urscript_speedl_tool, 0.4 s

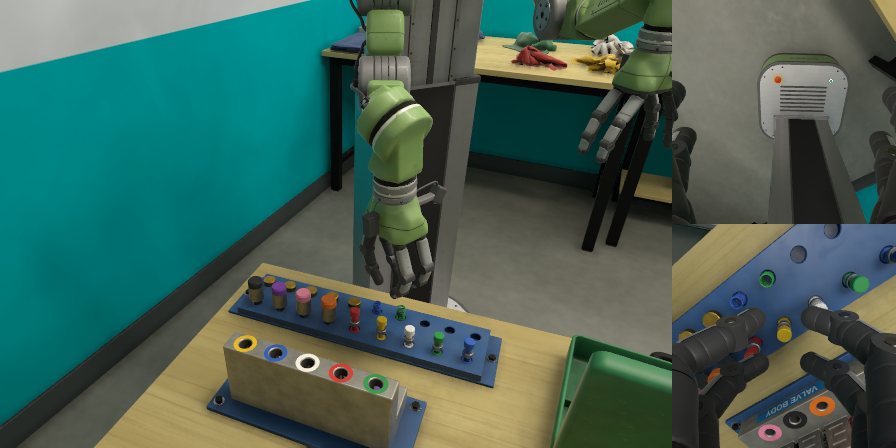R 90 470 619, 7 100 4, 56 0 -83, 23, tips 18 -19 147, 18 19 147, -18 20 147, -18 -20 147. L 476 312 773, 0 100 0, -92 0 -39, 126, tips 18 74 147, 18 -74 147, -18 -74 147, -18 74 147. Base. Camera 595, 0 51 86, 100 1 0

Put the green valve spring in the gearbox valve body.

speedl(in_tool([0.092, -0.036, 0.155, 0.00, 0.00, 0.00]), a=5) # right
rq_move(209) # right
set_thumb([0.000, 0.000, 0.000]) # right
set_index([0.000, 0.000, 0.000]) # right
set_middle([0.000, 0.000, 0.000]) # right
set_ring([0.000, 0.000, 0.000]) # right
speedl(in_tool([0.000, -0.001, 0.000, 0.00, 0.00, 0.00]), a=5) # left
rq_move(0) # left
set_thumb([0.000, 0.000, 0.000]) # left
set_index([0.000, 0.000, 0.000]) # left
set_middle([0.000, 0.000, 0.000]) # left
set_ring([0.000, 0.000, 0.000]) # left
set_base([0.000, 0.000, 0.000])
